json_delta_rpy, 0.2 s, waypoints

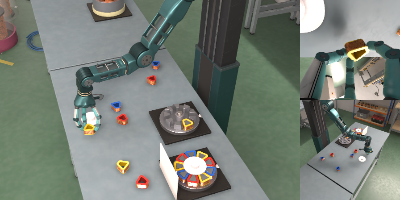R 594 67 61, 21 44 -87, 14 87 47, 36, tips 0 -14 153, 43 25 154, -13 7 153. Base. Camera 888 1298 1296, -33 -67 -66, -90 44 0

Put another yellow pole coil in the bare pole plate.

{"arm": {"position": {"x": 16.6, "y": -11.8, "z": 19.1}, "rotation": {"roll": 3.3, "pitch": 0.3, "yaw": -18.9}, "grip": 0.14, "thumb": {"thumb_x": 0.0, "thumb_y": 3.4, "thumb_z": -1.3}, "index": {"index_x": -16.8, "index_y": -9.3, "index_z": -2.6}, "middle": {"middle_x": 3.9, "middle_y": -1.9, "middle_z": -1.8}}}
